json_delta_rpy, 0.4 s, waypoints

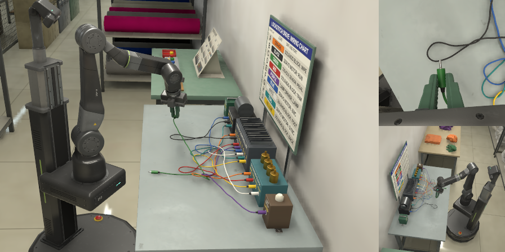R 304 332 148, -5 28 -96, 99 16 0, 11. Base. Camera 1137 -1179 921, -40 81 -43, 88 47 5

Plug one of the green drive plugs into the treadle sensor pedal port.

{"arm": {"position": {"x": -2.0, "y": 113.2, "z": -8.6}, "rotation": {"roll": 0.6, "pitch": 0.2, "yaw": -22.9}, "grip": 0.00}}
